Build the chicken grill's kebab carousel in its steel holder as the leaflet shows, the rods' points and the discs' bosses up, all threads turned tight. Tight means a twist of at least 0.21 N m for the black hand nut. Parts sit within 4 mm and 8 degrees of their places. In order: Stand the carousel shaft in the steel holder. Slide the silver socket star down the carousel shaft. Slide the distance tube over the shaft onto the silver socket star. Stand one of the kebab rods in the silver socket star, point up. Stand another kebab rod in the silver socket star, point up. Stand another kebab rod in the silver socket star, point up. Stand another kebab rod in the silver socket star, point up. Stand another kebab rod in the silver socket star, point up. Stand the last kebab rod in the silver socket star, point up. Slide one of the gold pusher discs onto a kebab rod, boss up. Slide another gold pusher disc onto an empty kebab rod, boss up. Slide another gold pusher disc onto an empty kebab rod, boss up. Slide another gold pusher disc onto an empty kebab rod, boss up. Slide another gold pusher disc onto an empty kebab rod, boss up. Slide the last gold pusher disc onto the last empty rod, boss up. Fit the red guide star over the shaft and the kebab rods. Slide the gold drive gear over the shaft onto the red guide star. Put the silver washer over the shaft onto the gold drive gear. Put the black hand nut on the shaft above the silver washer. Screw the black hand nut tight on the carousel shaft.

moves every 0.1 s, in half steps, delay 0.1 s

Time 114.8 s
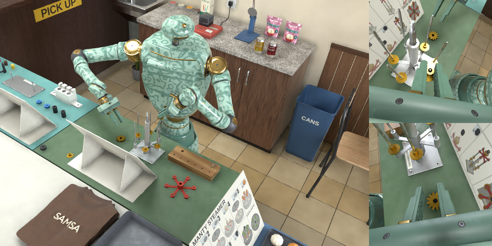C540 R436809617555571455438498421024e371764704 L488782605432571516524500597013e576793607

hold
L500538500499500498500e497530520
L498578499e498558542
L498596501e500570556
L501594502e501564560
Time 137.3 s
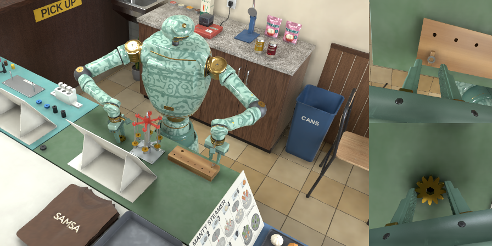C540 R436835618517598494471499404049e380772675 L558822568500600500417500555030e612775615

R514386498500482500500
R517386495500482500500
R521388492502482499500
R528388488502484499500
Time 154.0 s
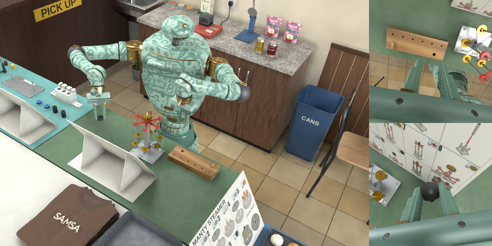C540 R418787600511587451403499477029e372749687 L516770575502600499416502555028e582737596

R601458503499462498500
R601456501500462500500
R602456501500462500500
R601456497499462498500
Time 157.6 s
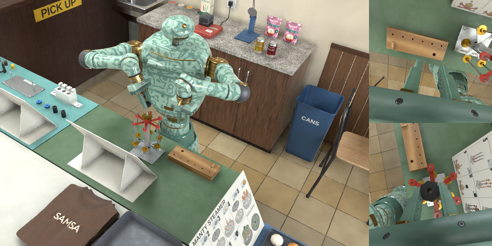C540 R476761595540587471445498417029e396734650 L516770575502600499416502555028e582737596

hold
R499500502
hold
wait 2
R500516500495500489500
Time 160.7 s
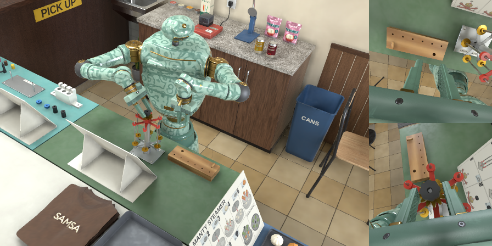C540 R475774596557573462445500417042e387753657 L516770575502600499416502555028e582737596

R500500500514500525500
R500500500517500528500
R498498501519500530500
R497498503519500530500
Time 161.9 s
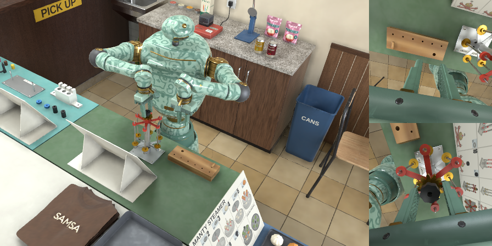C540 R475774596507600495445500416042e413726641 L517770575502600499416502555028e582737596

R500500500502412506500
R500500500500396500500
R501498502499394498500
R501500502501394498500
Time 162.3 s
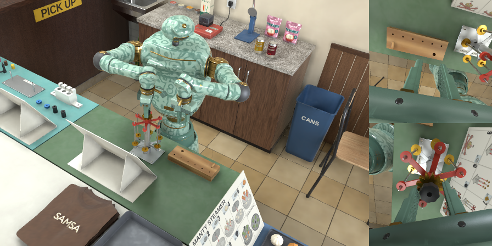C540 R474774596500600500496500400042e417730638 L516770575502600499416502555028e582737596

R501500502502394499500
R500500500500392500500
R502500499499392498500
R501500502499394498500e505524494
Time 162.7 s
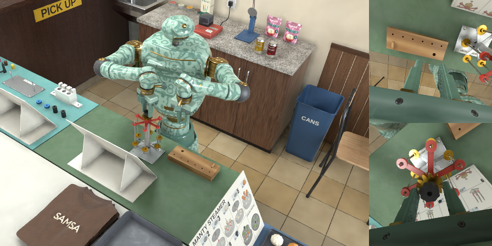C540 R474773596500600500568500427042e417738636 L516770575502600499416502555028e582737596

R501500502500394500500e500506500
R501498502500394500500e502498499
R501500502502394499500e500504500
R500498500501394498500e500506500
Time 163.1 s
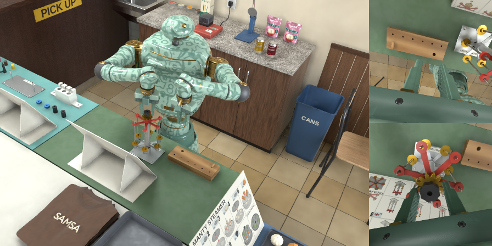C540 R475774596500600500600500496042e418741635 L516770575502600499416502555028e582737596

R501500502501392498500e500504500
R501500502499394498500e498500501
R501500502500406500500e500496500
R500498500500446500500
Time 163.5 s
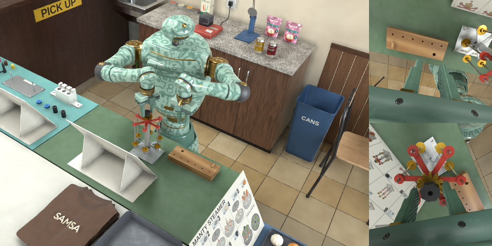C540 R475774596501600500574499568042e418742635 L516770575502600499416502555028e582737596

R501498502500482500500
hold
hold
R499500502500502500460
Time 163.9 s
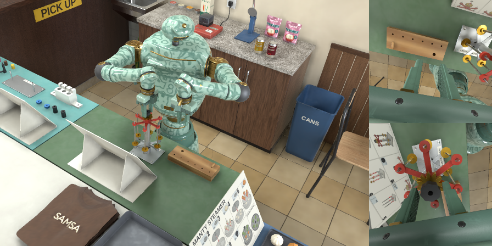C540 R475774596500600500555500584042e418742635 L516770575502600499416502555028e582737596

R497500503499510498460
R497500503500548500472
R499500502500588500500
R499500502499608502500
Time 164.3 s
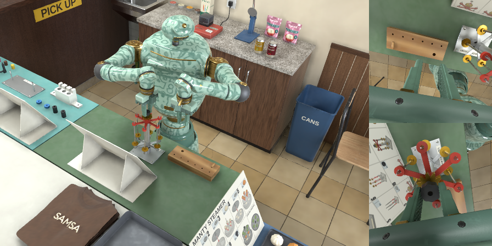C540 R474774596501600500567499575029e417740636 L516770575502600499416502555028e582737596

R498500501499612502500
R498500501499614502500
R498500501499612502500
R498500501499612502500
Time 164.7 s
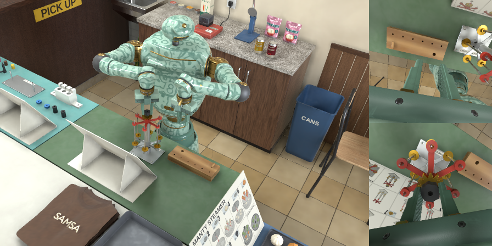C540 R474774596501600500600499503029e416731638 L517770575502600499416502555028e582737596

R498500501499614504500
R498500501499612504500
R498500501499612504500
R499500502499612502500
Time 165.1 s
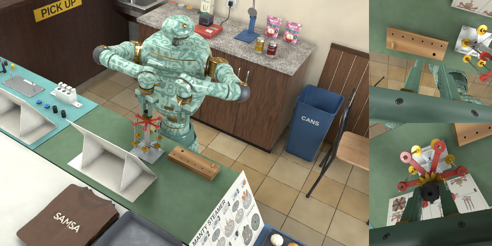C540 R474774596501600499570499428029e417721641 L517770575502600499416502555028e582737596

R499500502499614502500
R498500501501612502500e526452517
R498500501501612502500
R498500501499612502500e517474509
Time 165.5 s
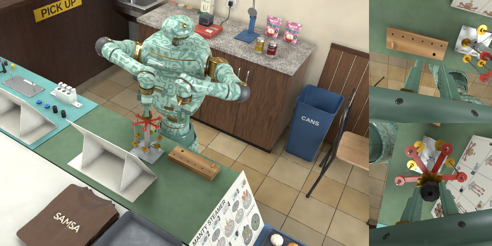C540 R474774596500600500494500400029e421712645 L516770575502600499416502555028e582737596

R499500502499614504500e507490504
R500500500499614502500e504496501
R500500500499614502500e502500499
R500500500499614502500e500500500
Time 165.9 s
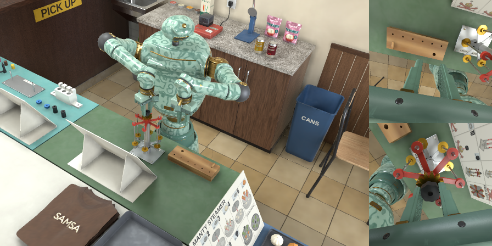C540 R474774596500600500430500429029e423708646 L516770575502600499416502555028e582737596

R498500501499612502500e500500500
R498500501499612502500e500500500
R498500501499614504500e498504499
R498500501499612504500e501502498
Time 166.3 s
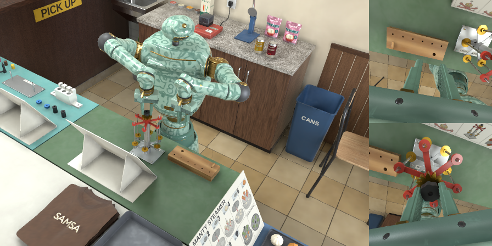C540 R474774596501600501401501515029e423708646 L517770575502600499416502555028e582737596

R498500501499614504500e502500499
R499500502499612504500
R499500502499606504500
R499500502499568502500
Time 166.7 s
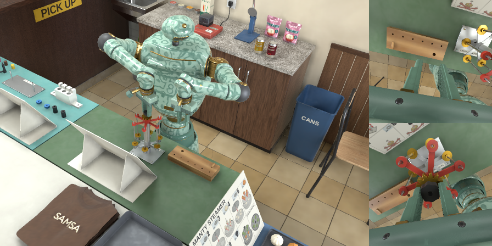C540 R474774596501600501444500583029e424707646 L516770575502600499416502555028e582737596

R498500501501526502500
hold
hold
hold
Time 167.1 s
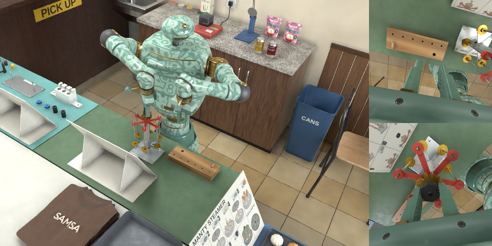C540 R474774596501600501471500596029e426704648 L516770575502600499416502555028e582737596

hold
R501500502501500502513
hold
hold
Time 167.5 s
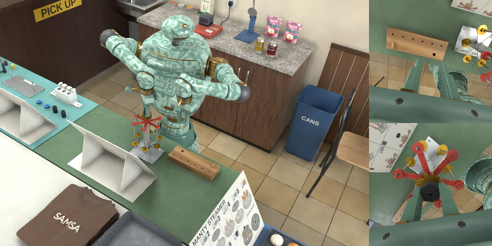C540 R474774596501600501471500596040e426704648 L516770575502600499416502555028e582737596

hold
R501498502500490500500
R501498502499452498500
R501500502499414498500
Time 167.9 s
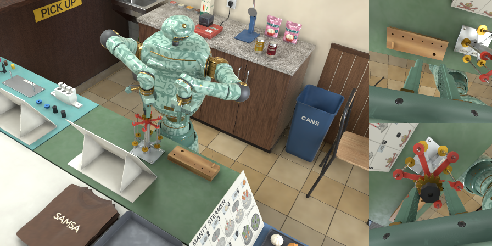C540 R474774596500600501464499593042e426704648 L517770575502600499416502555028e582737596

R498500501500396500500
R500500500500394500500
R501498502502394499500
R501500502502394499500
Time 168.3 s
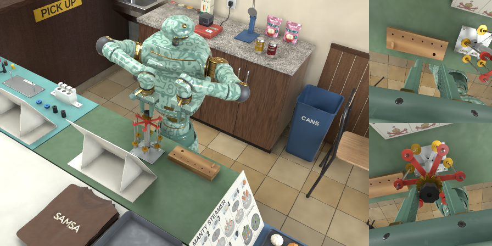C540 R474774596500600500410500544042e421712644 L516770575502600499416502555028e582737596

R500500500501392498500
R500500500501394498500
R501500502500394500500
R502500501500394500500
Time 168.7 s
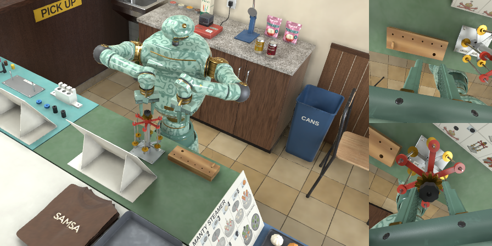C540 R474774596500600500405500468042e418721641 L516770575502600499416502555028e582737596

R502500501499392498500
R501500502501394498500
R501500502502394499500e502550485
R502500501500394500500
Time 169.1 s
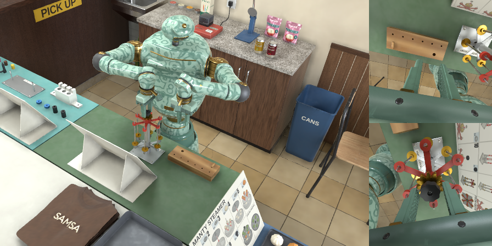C540 R474774596500600500456500410042e416730638 L516770575502600499416502555028e582737596

R502500501500394500500
R501500502500394500500
R501500502502394499500
R501500502502394499500e503518497
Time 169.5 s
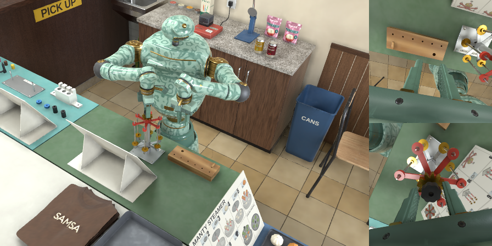C540 R474774596500600500533500406042e417740636 L516770575502600499416502555028e582737596

R500498500501394498500e500504500
R501498502499394498500e500502500
R501500502500394500500e500502500
R501500502500394500500e500498500
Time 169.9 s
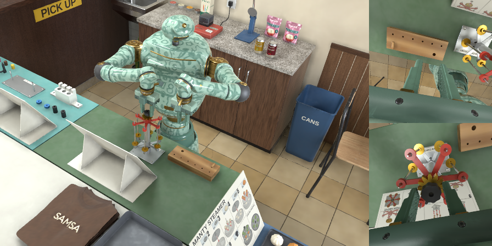C540 R474774597500600500590500456042e417742635 L516770575502600499416502555028e582737596

R501498502502394499500e500498500
R501498502502394499500e502498499
R501500502501394498500e500498500
R500500500501392498500e500498500
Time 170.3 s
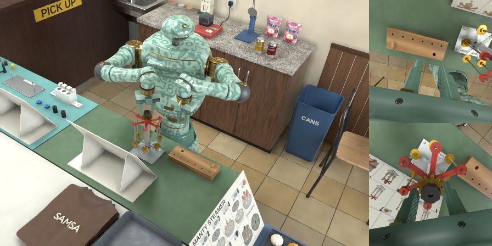C540 R474774597500600501595500532042e418742635 L516770575502600499416502555028e582737596

R500498500502392499500e502500499
R501498502500404500500e502500499
R501498502499442498500
R499500502499480498500
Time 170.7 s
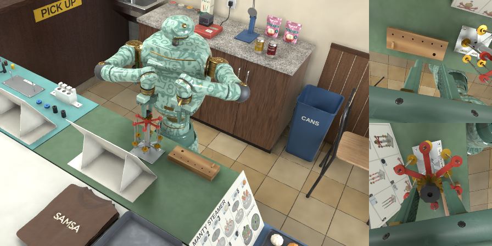C540 R474774597499600500550500587042e418742635 L517770575502600499416502555028e582737596

hold
R500498500500500500500
hold
hold
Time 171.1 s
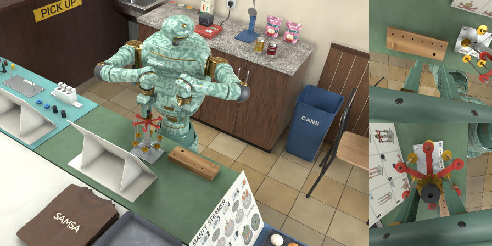C540 R474774596500600500547500588042e418743635 L516770575502600499416502555028e582737596

R501500502500502500460
R502500501500510500460
R502500501500544500469
R501500502498584501500
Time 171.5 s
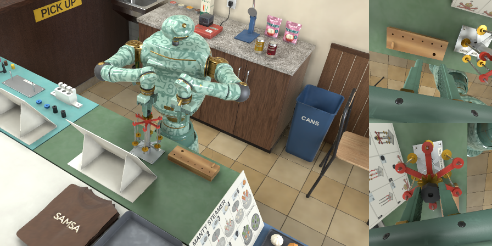C540 R474774596500600500552500585029e418742635 L516770575502600499416502555028e582737596

R498500501498604501500
R498500501498606501500
R498500501499608502500
R498500501499606502500
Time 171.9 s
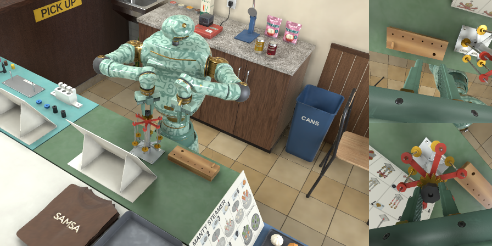C540 R475774597501600500596499527029e416734637 L516770575502600499416502555028e582737596

R498500501499606502500
R498500501499606502500
R498500501499606504500
R498500501501606504500
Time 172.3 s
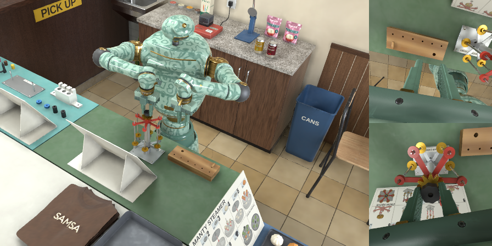C540 R474774596501600500587499451029e416725640 L517770575502600499416502555028e582737596

R498500501501606502500
R499500502501606502500
R499500502499606504500
R499498502501606504500e526452517
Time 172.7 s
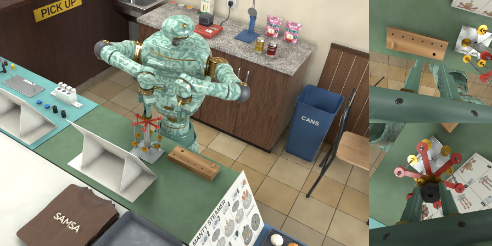C540 R474774596501600500528499404029e419717643 L516770575502600499416502555028e582737596

R500498500501608502500
R500498500501606502500e518472511
R499498502499606502500e506490505
R499498502499606502500e500500500
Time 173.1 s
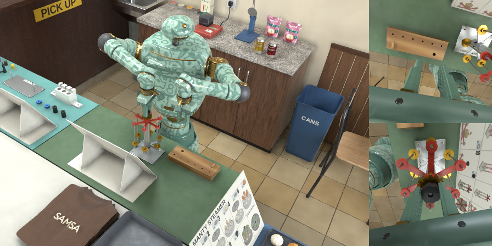C540 R475774596500600500452500412029e423708646 L517770575502600499416502555028e582737596

R498498501499608502500e499502498
R500498500499606502500e500500500
R500498500499606502500e502498501
R501498502499606502500e502500499
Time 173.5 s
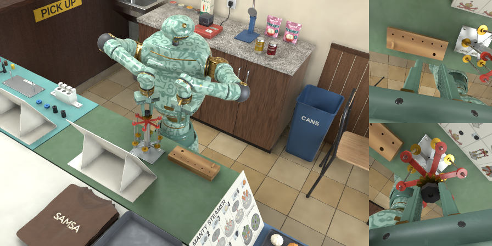C540 R475774596501600500404501472029e423709646 L516770575502600499416502555028e582737596

R498498501499608502500e504496501
R498498501499608504500e504496501
R499500502499606504500e506498498
R501500502499606502500e504496501
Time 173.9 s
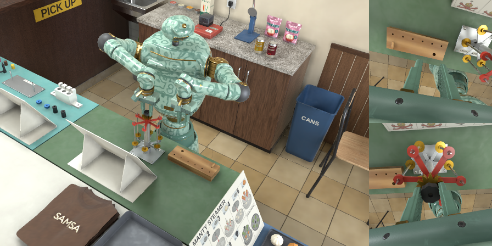C540 R474775596501600500412500548029e423708646 L517770575502600499416502555028e582737596

R499500502499608502500e504496501
R499500502499600502500
R499498502501564502500
R501498502501524502500
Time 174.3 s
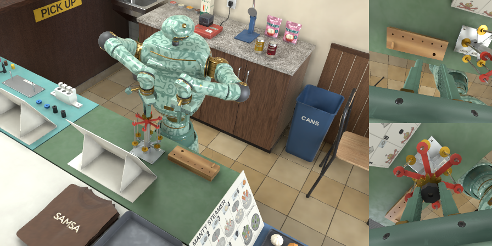C540 R474775596501600500467501594029e424707647 L516770575502600499416502555028e582737596

hold
hold
hold
hold
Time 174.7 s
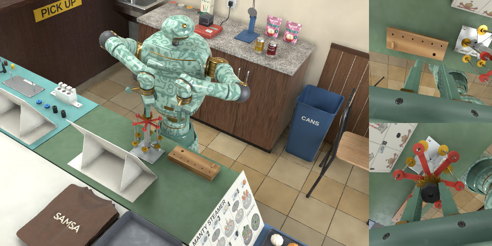C540 R475775596501600500471500596029e425706647 L516770575502600499416502555028e582737596

R499498502
hold
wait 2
R499498502501500502513
hold
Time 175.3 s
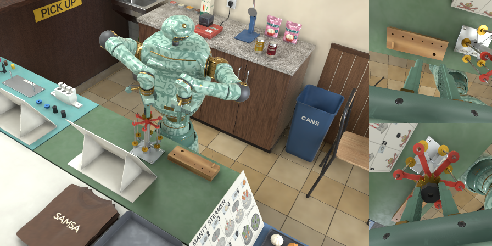C540 R474775596501600500471500596029e425706647 L516770575502600499416502555028e582737596

hold
R501498502
R501498502500476500500
R501498502500434500500
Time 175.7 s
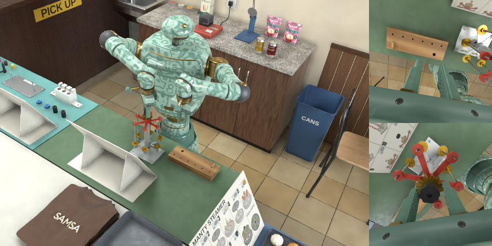C540 R474774597500600500469500595042e425705647 L516770575502600499416502555028e582737596

R501500502502404499500
R500500500502394499500
R500500500501394498500
R501500502501394498500
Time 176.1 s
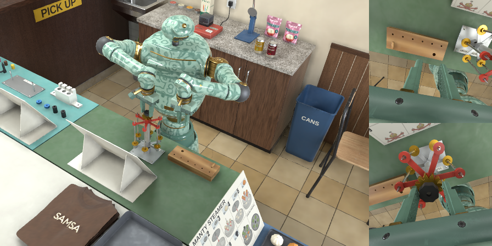C540 R474774596500600500416500554042e421712644 L516770575502600499416502555028e582737596

R501500502500394500500
R501500502500392500500
R500500500502392499500
R500500500502394499500
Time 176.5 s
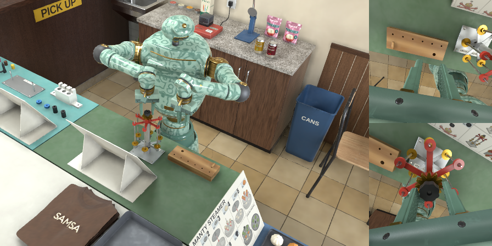C540 R474774597500600500402500478042e417721641 L517770575502600499416502555028e582737596

R502500499500394500500e495550485
R502500501499394498500
R501500502502394499500
R501498502502392499500
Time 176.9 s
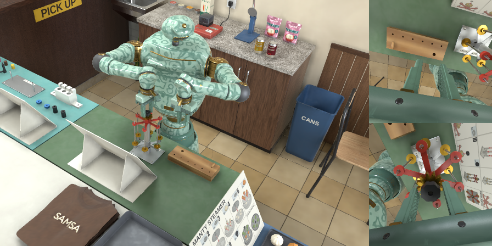C540 R474774596500600499438500422042e416731638 L516770575502600499416502555028e582737596

R502498501502394499500
R501500502499394498500e503546491
R501500502499394498500
R501500502500394500500e503516497
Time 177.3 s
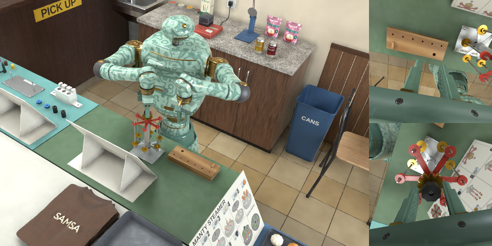C540 R474774597501600500521500402042e417740636 L517770575502600499416502555028e582737596

R500500500500394500500e502496499
R500498500500392500500e500500500
R499498502502392499500e500504500
R501498502502394499500e502500499
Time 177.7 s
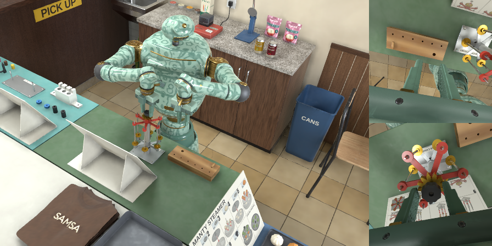C540 R474774597500600500584500446042e417742635 L517770575502600499416502555028e582737596

R501498502501394498500e500498500
R501500502501392498500e498498501
R498500501499392498500e498498501
R498498501499394498500e500498500
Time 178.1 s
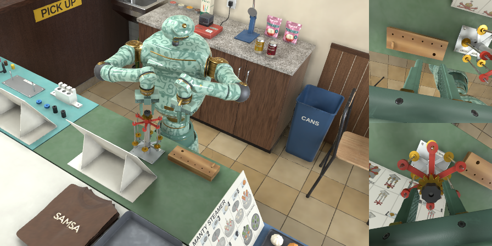C540 R474774597500600501598499521042e417742635 L516770575502600499416502555028e582737596

R501498502502394499500e502500499
R501500502502392499500e502498499
R501500502500416500500e500498500
R498498501500460500500
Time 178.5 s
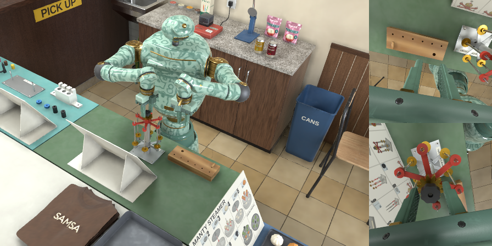C540 R474774597500600501556499583042e418742635 L517770575502600499416502555028e582737596

hold
hold
hold
R502500501499502498460
R504502501497510497460
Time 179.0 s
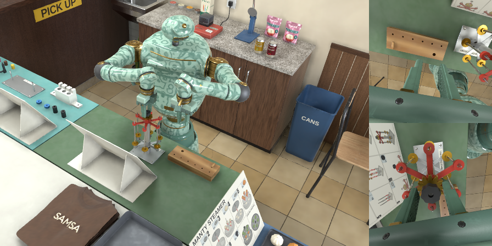C540 R474774596500600501547499588041e417742635 L516770575502600499416502555028e582737596

R504502499498546499472
R502502499498584501500
R500502500498604501500
R498502501498608501500
